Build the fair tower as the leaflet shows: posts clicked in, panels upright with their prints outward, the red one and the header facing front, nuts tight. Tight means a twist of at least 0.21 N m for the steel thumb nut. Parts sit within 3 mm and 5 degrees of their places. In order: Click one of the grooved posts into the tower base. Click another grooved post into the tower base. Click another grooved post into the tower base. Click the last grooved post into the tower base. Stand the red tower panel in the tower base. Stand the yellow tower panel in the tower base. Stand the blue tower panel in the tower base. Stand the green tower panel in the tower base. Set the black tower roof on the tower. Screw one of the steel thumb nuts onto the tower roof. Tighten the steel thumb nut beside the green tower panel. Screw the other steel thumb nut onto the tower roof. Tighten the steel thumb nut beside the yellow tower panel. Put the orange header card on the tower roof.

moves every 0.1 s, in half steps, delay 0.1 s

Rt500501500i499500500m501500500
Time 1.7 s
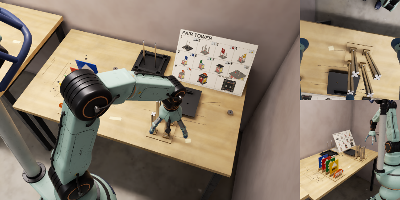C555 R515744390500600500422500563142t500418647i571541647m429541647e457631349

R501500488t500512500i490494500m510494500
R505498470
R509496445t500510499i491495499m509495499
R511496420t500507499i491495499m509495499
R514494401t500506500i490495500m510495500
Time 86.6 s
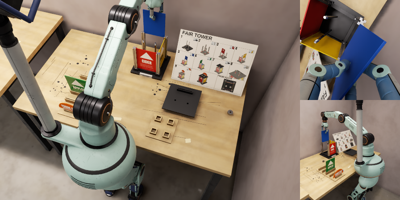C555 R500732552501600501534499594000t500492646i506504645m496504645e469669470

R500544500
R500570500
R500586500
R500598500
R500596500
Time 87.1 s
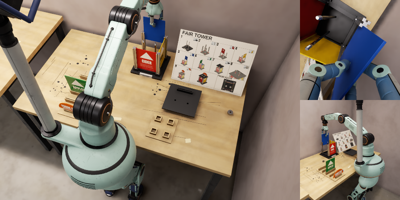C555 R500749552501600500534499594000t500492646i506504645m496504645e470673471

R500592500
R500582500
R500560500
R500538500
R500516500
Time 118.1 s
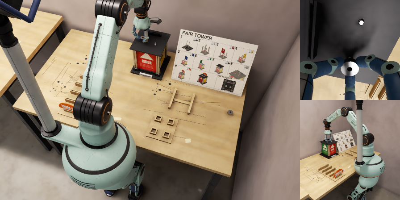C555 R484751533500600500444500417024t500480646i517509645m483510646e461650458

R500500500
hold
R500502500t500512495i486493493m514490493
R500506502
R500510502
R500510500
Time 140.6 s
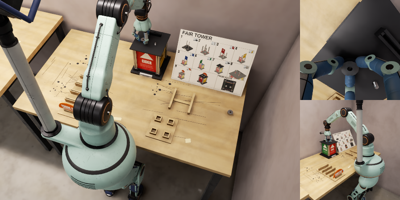C555 R484755534500600500595500468023t500480645i517510645m483510645e461652460

R500498500500618500500
R498498500500618500500t500514494i483491491m517488490
R498498500500620500500t500505498i494497497m506496497
R500498500500610500500t500499500i501500500m499500500
R500498500502568500500t500497500i502502500m497502500
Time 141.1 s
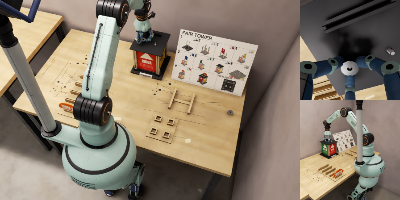C555 R484755533500600500524500403024t500480646i517510645m483510646e461652460

R500500500500524500500t500495500i504502500m496502500
Rt500494500i505504500m494503500
R500500500i505503501
R500500500500490500500t500497501
R500500500500452500500m498501501
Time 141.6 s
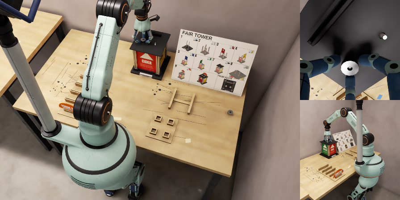C555 R484755534500600500493500400037t500473646i523513646m477514646e461652460

R500500500500410500500
R500500500500390500500
R500500500500384500500
R500500500502384500500
R500500500502386500500
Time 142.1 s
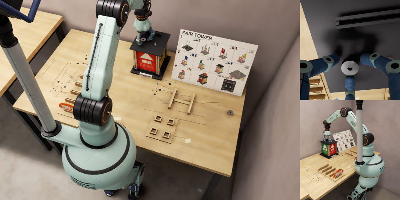C555 R484755533500600500565500424041t500472647i524514646m475515647e461652460

R500500500500386500500
R500500500500384498500
R500500500500386498500
R500500500500384500500
R500500500500386500500
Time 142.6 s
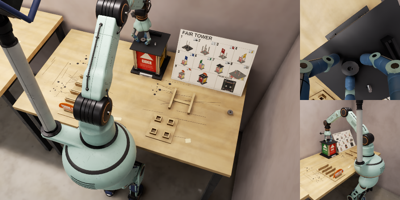C555 R484755533500600500598500522041t500472647i524514646m475515647e461651460

R500500500500386500500
R500500500500386500500
R500500500500386498500
R500500500500388498500
R500500500500386500500
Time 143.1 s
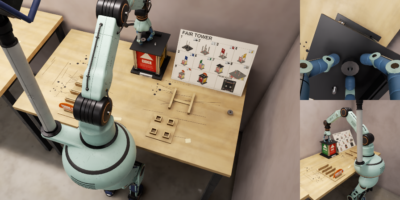C555 R484755533500600500517500599041t500472647i524514646m475515647e461651460

R500500500500386500500
R500500500500386498500
R500500500500388498500
R500500500500386500500t500506500i496498500m505497500
R500500500500386500500
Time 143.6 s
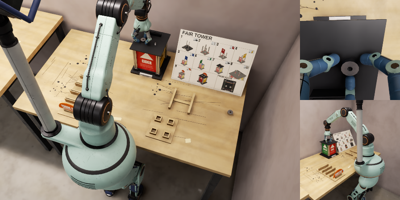C555 R484755533500600501428499570041t500472647i524514646m475515647e461651460

R500500500500394498500t500506500i496498500m505497500
R500500500500434498500t500506500i496498500m505497500
R498500500500476500500i496498500m504497500
Rt500501500i496498500
R500500500t500508496i492495496m510494495
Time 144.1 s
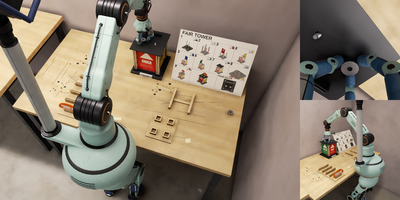C555 R484755533500600500400499504027t500479648i519511647m481511647e461651460

R500500500500508500500t500515493i484491491m518490490
R500500500500550500500t500513494i488493493m514492492
R500498500500594500500t500511495i489494494
R498498500500614500500t500512494i487493493m514491492
R498498500500616502500t500515493i484491491m517489490
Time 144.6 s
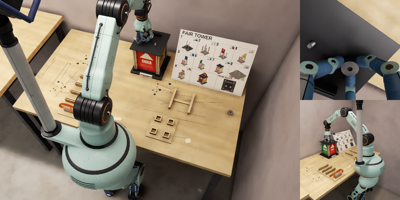C555 R484755533500600500408500539024t500480647i517510646m483511646e461651460

R500498500500616502500t500517491i481490489m520487487
R500498500500616502500t500519490i479488487m523486485
R498498500500616500500t500519490i478488487
R498498500500612500500t500520489i477487485m524485484
R500498500500594502500t500521489i476487485m524484483
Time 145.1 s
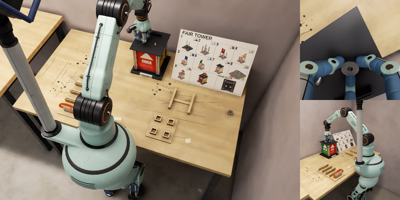C555 R484755533500600500504500600023t500481646i517510646m483511646e461651460

R500498500500570502500
R500498500500558500500i476486484m525484483
R500498500500556500500t500515493i482490490m518487489
R500498500500556500500i483491490
R500498500500556500500
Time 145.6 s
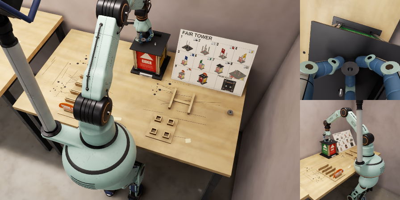C555 R484755533500600500559500581023t500481646i517510646m483510646e461652460

R498498500500554500500i483491491
R498498500500556500500
R500498500500558500500
R500498500500556500500t500515493m517488490
R500498500500556500500
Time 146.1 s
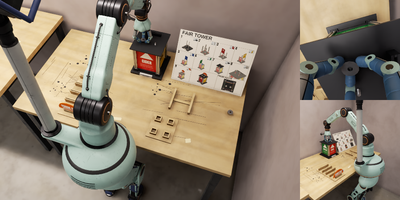C555 R484755533500600500594500535023t500480646i517509646m483511646e461652460

R500498500502556500500t500516493i481491490m518486489
R500498500502554500500t500518491i479490488m520484487
R500498500500556500500t500520490i476489486m522483485
R500498500500558500500t500521489i475490485m522482484
R500498500500554500500m520480484
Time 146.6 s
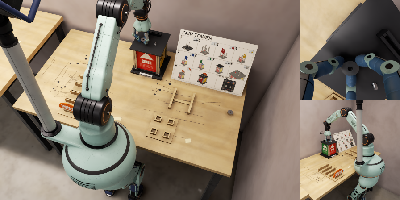C555 R484755533500600500599500488024t500480646i519507646m485512646e461651460

R500498500500540502500t500520490i474494486m518478485
R500498500500528500500t500519490i474497486m517476485
R500498498500520500500
R499498498500520500500i473498487m516474485
R500498500500520500500i472498486
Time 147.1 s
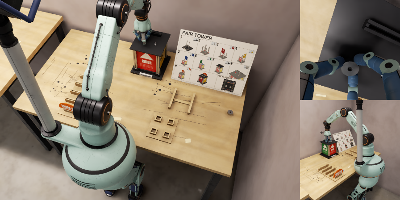C555 R484755534500600500589500455023t500481646i519505645m486514646e461652460

R500498500500518500500
R500498500500520500500t501520490i471498485m518477484
R500498500500520500500
R500500500500496500500
hold
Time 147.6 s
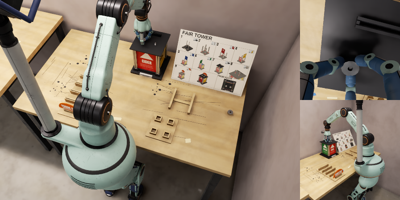C555 R484755534500600500581500441023t500481646i518508645m484511646e461652460

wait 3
Rt501514493i480495490m516485489
Rt500504498i494499498m505495498
Rt500499500i501500500m499501500
Rt500497500i503502500m497501500
Rt500495500i504503500m495502500
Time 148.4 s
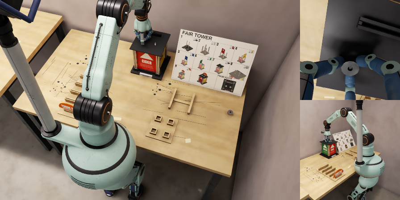C555 R484755533500600500584500445025t500480646i519509646m483511646e461652460

Rt500494500i504504500m494502500
Rm496502500
hold
R500496500t500499500m499501500
R500480500t500499500
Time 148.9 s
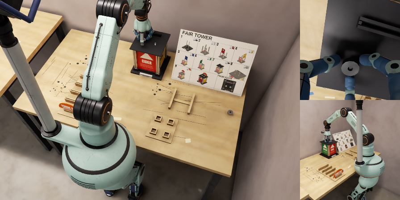C555 R484755533500600500583500445038t500473646i524514646m477513646e461652460

R502460499500498500500
R513442489500494500500
R530438477500490500500t500498500i502501500m498501500
R560448457500484500500
R583466438500480500500
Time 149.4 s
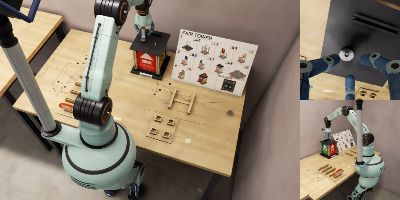C555 R487744531500600500586500448040t500472646i524514646m476514646e462647455

R596488429500474500500
R601506426498468500500
R599520425498466500500
R599528425499462498500
R596536429500460498500
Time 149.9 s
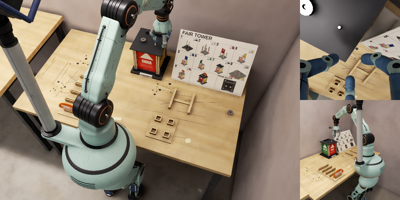C555 R515743510499600500597501476043t500470646i526515646m474515646e473642444

R593540430500458500500
R593540430499456498500
R591542430499454498500
R591542430500454498500
R593544430500454498500
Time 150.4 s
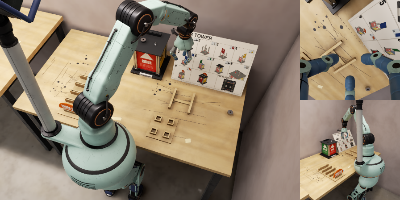C555 R540754491499600500599501517043t500470646i526515646m474515646e487647439

R595542431499452498500
R595542431499454498500
R595542431499456498500
R593542432499456498500
R595544433500456498500
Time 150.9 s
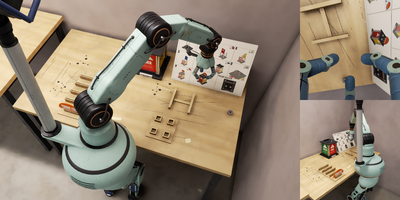C555 R566765472499600500582500557043t500470646i526515646m474515646e504658434

R595546433500460498500
R593550432500464498500
R592556434499466498500
R587564441499470498500
R577574447500474498500
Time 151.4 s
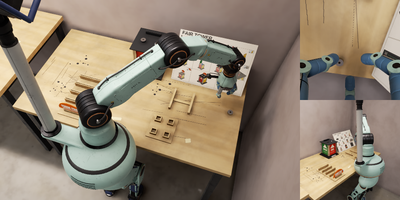C555 R592779453499600500557500582043t500470646i526515646m474515646e521680426

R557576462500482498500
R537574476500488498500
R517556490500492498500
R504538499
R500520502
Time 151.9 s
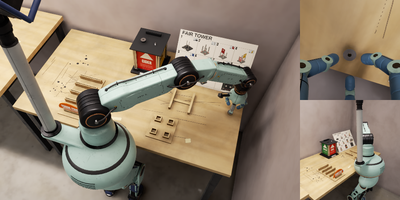C555 R603796445499600500545500589043t500470646i526515646m474515646e528698422

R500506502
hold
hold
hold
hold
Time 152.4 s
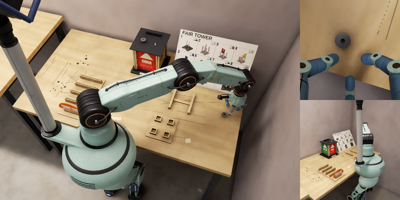C555 R603799445500600500545500589043t500470646i526515646m474515646e528699422

hold
hold
R500482500
R496464499
R479448493
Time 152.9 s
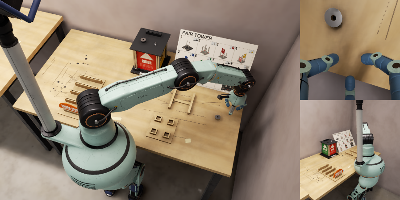C555 R603796445500600500545500589043t500470646i526515646m474515646e527696422

R459446484
R440464475500502500500
R430496468
R437528472
R453550480
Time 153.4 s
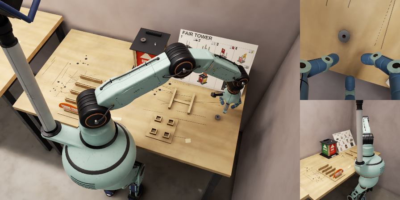C555 R591788440501600501546499589043t500470646i526515646m474515646e521676421

R476552490498502501500
R493540496
R500522500
hold
hold
